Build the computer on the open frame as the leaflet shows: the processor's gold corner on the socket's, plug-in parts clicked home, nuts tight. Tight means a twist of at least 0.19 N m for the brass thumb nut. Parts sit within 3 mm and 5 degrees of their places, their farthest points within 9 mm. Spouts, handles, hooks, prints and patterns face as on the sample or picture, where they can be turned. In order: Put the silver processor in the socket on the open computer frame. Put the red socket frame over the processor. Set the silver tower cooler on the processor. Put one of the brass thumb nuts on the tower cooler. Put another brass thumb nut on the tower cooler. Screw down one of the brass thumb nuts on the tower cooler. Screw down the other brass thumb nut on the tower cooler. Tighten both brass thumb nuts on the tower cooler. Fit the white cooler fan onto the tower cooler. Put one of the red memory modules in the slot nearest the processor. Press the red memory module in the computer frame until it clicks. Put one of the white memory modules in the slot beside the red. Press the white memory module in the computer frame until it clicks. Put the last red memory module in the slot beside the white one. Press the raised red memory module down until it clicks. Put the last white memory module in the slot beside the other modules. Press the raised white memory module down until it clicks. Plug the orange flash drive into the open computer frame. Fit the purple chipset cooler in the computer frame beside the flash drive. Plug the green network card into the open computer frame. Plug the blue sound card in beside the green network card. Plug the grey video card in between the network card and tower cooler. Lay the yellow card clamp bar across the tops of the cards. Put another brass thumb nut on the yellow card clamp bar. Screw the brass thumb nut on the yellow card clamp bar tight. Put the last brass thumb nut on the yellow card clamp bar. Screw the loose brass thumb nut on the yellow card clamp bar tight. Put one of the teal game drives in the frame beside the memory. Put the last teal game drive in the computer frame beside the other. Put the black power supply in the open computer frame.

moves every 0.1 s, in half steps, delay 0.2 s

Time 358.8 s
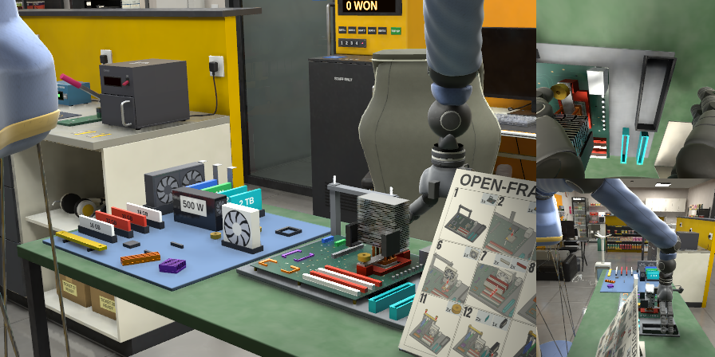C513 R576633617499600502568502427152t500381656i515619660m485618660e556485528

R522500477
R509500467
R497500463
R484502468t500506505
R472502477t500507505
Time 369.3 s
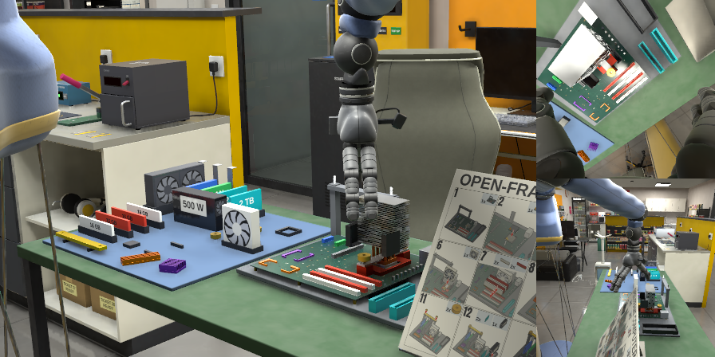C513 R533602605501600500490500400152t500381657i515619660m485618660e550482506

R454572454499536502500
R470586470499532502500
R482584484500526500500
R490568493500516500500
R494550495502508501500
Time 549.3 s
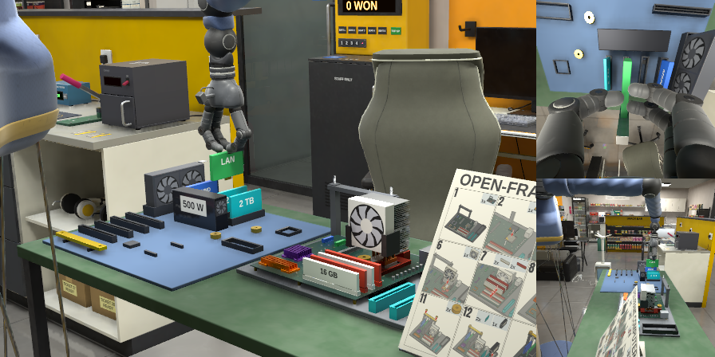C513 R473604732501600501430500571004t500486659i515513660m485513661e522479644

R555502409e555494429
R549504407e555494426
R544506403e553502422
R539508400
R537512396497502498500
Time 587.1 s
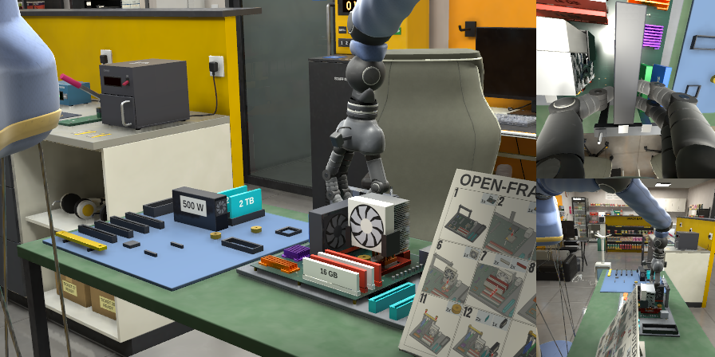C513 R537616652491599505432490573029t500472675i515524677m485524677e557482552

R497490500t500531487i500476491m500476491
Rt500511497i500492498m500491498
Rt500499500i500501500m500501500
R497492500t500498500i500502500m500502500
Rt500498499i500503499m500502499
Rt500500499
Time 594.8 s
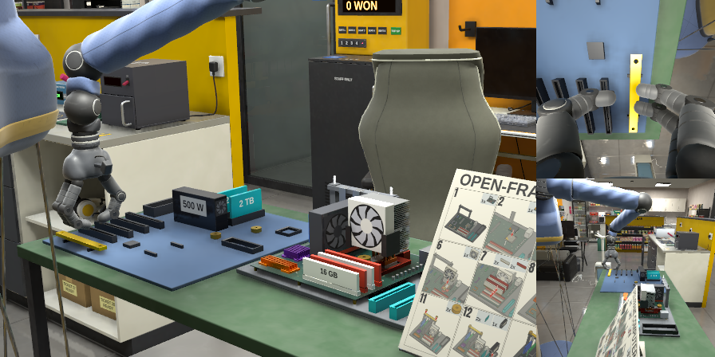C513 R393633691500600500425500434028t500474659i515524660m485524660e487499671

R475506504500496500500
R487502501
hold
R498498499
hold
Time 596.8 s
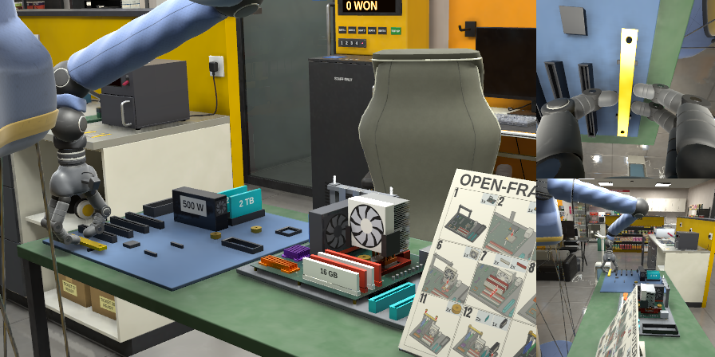C513 R386642692500600501429501430019t500478659i515519660m485519660e480506673

Rt500504500i500495500m500495500
Rt500501498i500498499m500498499
R498498499t500502497i500498498
R498496499t500504497i500497498m500497498
R498490499
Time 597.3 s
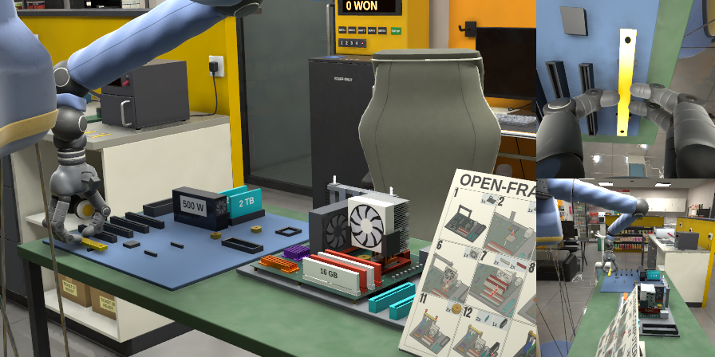C513 R387642692500600501429501430013t500480659i515515660m485515660e480506673

R497484498i500497499
R497480498t500505498i500496499m500496499
R497474498m500496498e503480502
R498470499t500506498i500495498m500495498
R497480500t500507497
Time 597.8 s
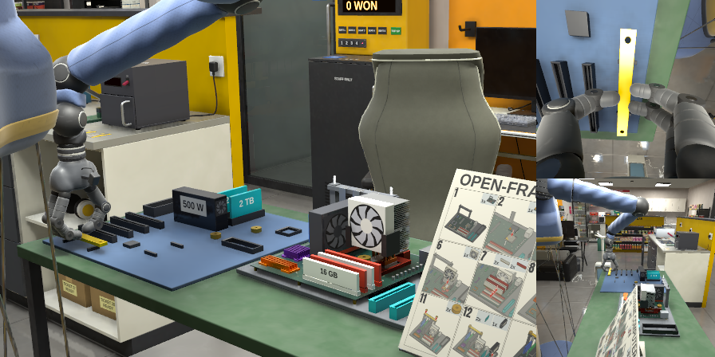C513 R387638692500600501429501430012t500480659i515515660m485515660e480503674

R497492500
Rt500508496i500493497m500493497
hold
Rt500509495
hold
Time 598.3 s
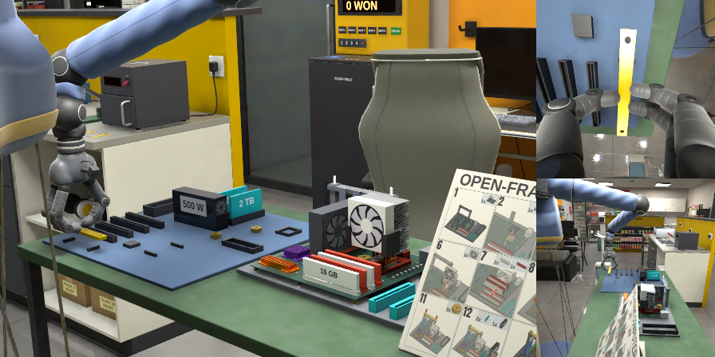C513 R386636692500600501429501430012t500480660i515515661m485515661e480502674

Rt500510494i500492496m500492496
R498498499
Rt500511494
hold
Rt500512493i500491495m500491495
hold
R512494497t500513492i500490494m500490494
R538484493
R567474490
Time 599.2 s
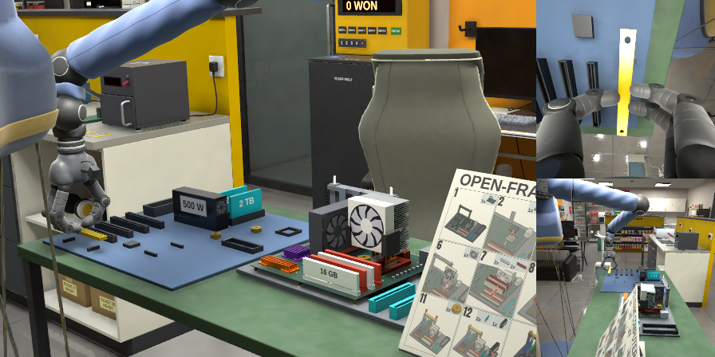C513 R387636692500600501429501430012t500480660i515515661m485515661e481501673

R589470486
R602468486498502499500e588464448
R604466487e589458444
R604464487e588456438
R604466487e588462431
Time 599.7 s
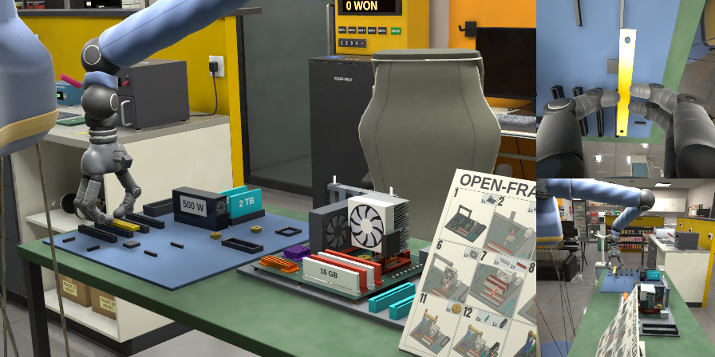C513 R411628689500600501428501430012t500480660i515515660m485515660e502493662

R602464486500502500500e581464428
R604466487e579464424
R605464485498502499500
R604464487
R605462488
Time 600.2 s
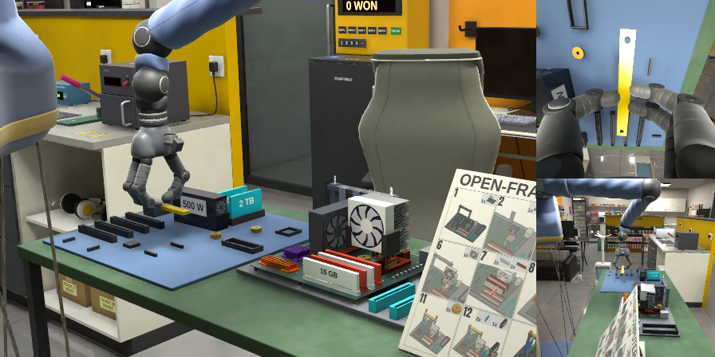C513 R436621686500600501428501431012t500480660i515515660m485515660e519485647

R603462489500502500500
R604460487
R603464484e548466418
R603466484500502497500
R603468484
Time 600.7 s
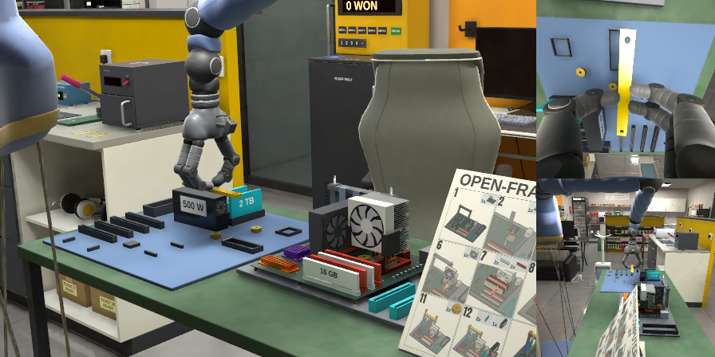C513 R464611682499600501427500432012t500480660i515515660m485515660e537477624

R603470484e539482417
R606474484e534484420
R606476481e530486423
R609476481
R607474482
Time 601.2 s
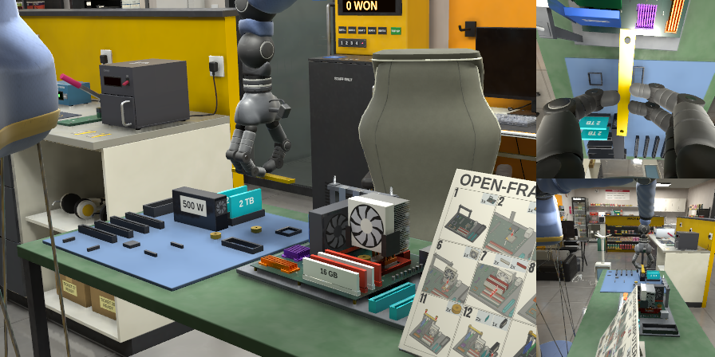C513 R493604678500600500426500433012t500480660i515515660m485515660e547470602

R607476482t500514491i500490495m500490495
R605480483e515494439
R606484481e511494448
R602490483e510500453
R593500484e508506462
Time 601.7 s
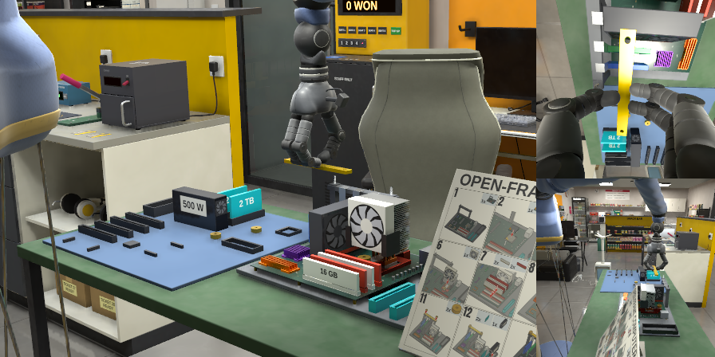C513 R525599673500600500426500432012t500480660i515515660m485515660e554467580

R575512486
R549526491
R524526495
R507512498
hold
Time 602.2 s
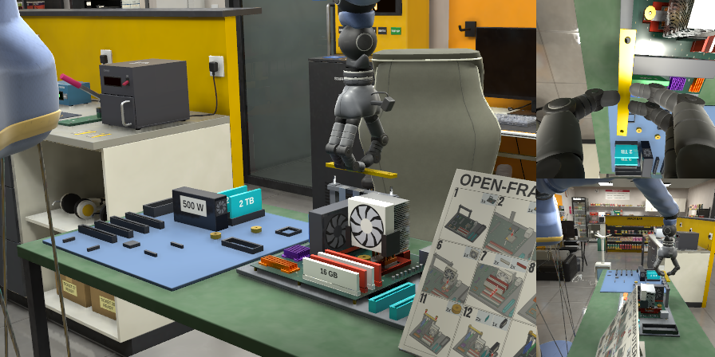C513 R542604670500600500426500432012t500480660i515515660m485515660e555470574

hold
hold
hold
R497504500
R494508501
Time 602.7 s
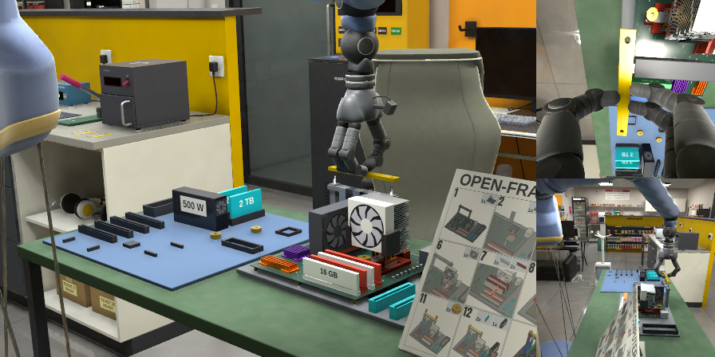C513 R543604670501600500426501433012t500480660i515515660m485515660e555470574

R494508501
R496506499
R497508498
R497508498
R496506499
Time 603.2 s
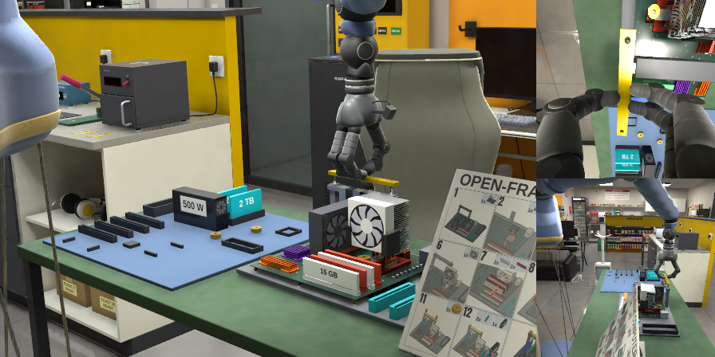C513 R542607670501600500426501433012t500480660i515515660m485515660e555471575

R496504499
R496502499
hold
hold
hold
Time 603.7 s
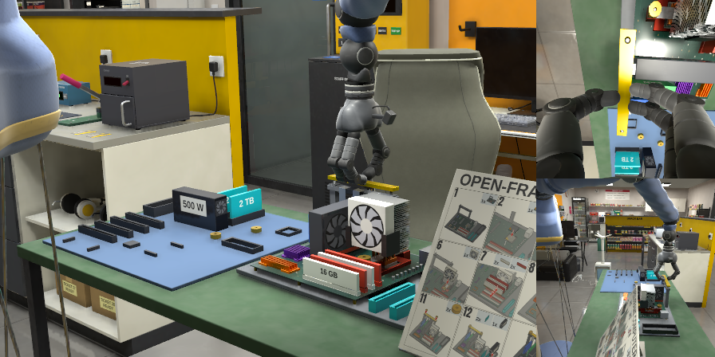C513 R542609670501600500426501433012t500480660i515515660m485515660e555472576

hold
hold
R498494499
hold
hold
R496496499
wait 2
R497502498
R497510498
R498510499
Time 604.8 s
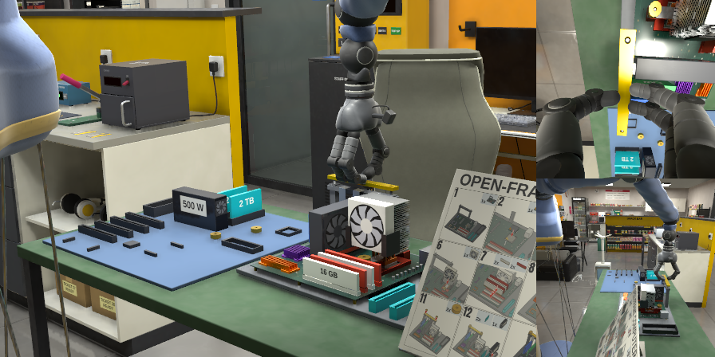C513 R542609671501600500426501433012t500480660i515515660m485515660e555472576

R498508499
R496504499
R496502499t500511493i500493497m500492497
Rt500504498i500497499m500497499
Rt500499500i500501500m500501500
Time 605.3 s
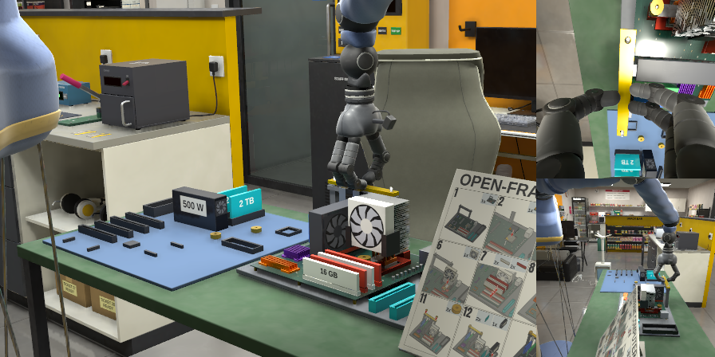C513 R542612671501600500426501433012t500480659i515515661m485515661e555473576

Rt500497500i500502500m500502500
Rt500496500i500504500m500504500
Rt500495500i500505500m500505500
Rt500496500i500507500m500507500
Rt500498499
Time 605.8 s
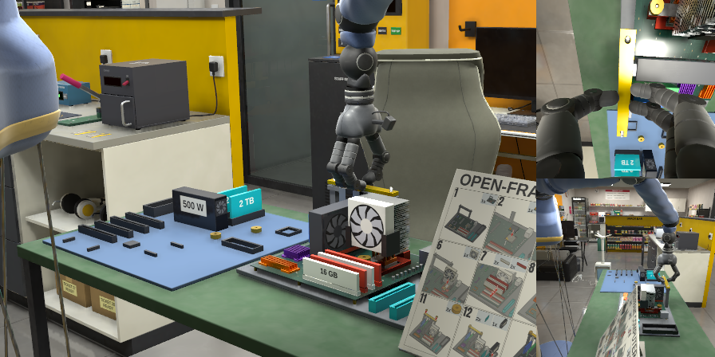C513 R542612671501600500426501433016t500478659i515517661m485517661e555473576

Rt500500499i500503499
Rm500501499
hold
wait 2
R485472504500494500500
R467452511500488500500
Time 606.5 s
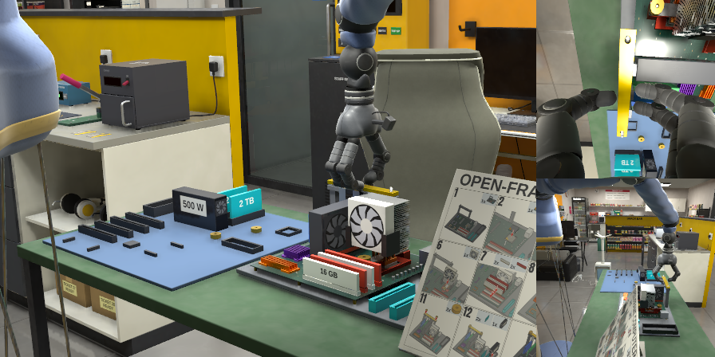C513 R542612671501600500426501433026t500475658i515523660m485523660e555473576

R438452527500482500500
R412470539500476500500t500498500i500502500m500502500
R398492547498472499500
R396510547500470500500
R400528545500468500500e474510585
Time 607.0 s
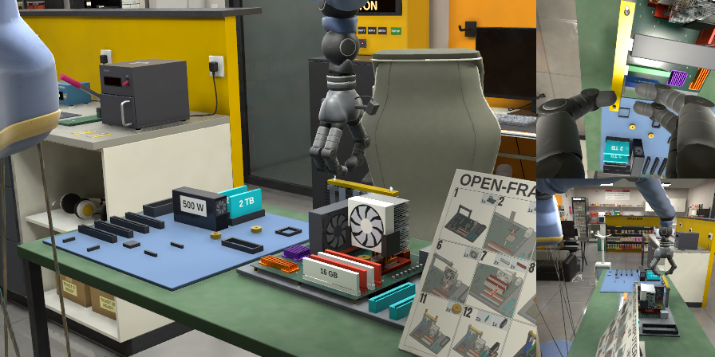C513 R531604676501600501435501424026t500475658i515523660m485524660e554471581

R402540542500468500500e472518586
R407550546500468500500e468524591
R412558545502468501500e463532587
R419562550502468501500
R426570547502470501500
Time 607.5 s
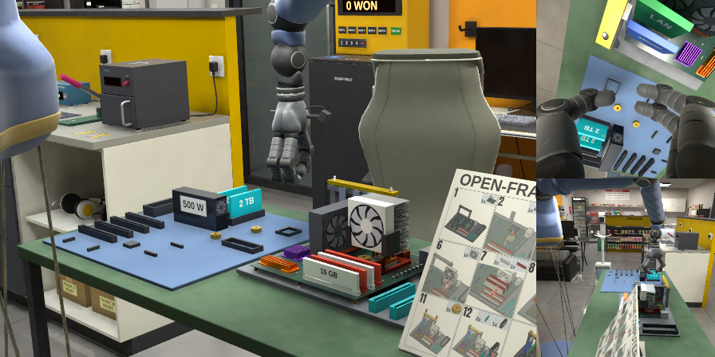C513 R505613688501600500459500409029t500473658i515525660m485525660e547474604

R437564548502474501500
R450568538500478500500
R463558527502484501500
R477546515502490501500e479530529
R489526505
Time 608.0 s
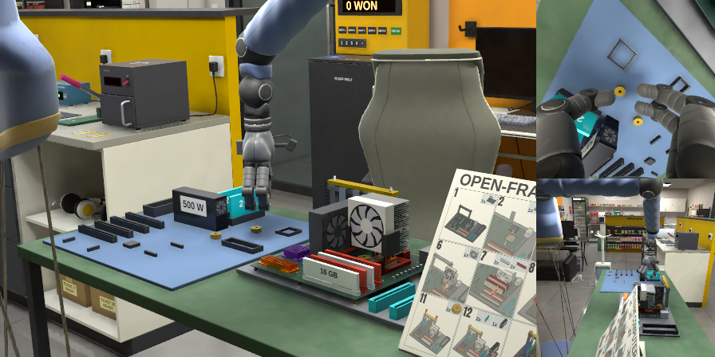C513 R487633702501600500486500401029t500473658i515525660m485525660e534485628

hold
hold
hold
hold
hold
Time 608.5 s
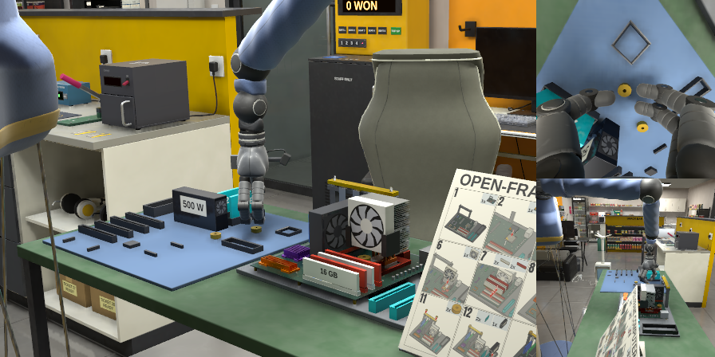C513 R485638703500600500488500401029t500473658i515525660m485525660e532487630

R497510500
R499522502
R498524499
R498516499
R498510499
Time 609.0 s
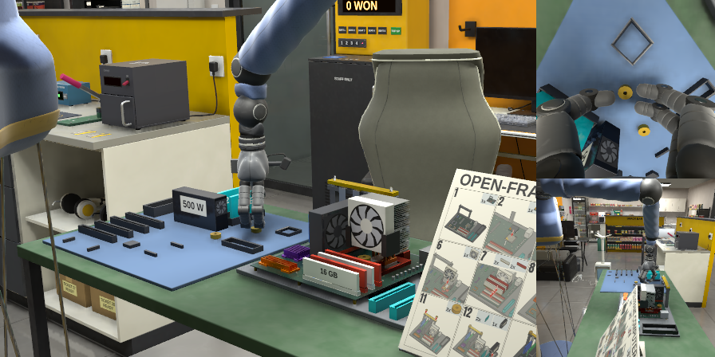C513 R485641704500600500488500401029t500473658i515525660m485525660e532489631

R498506499
hold
hold
Rt500505500i500496500m500496500
Rt500506500i500495500m500495500
hold
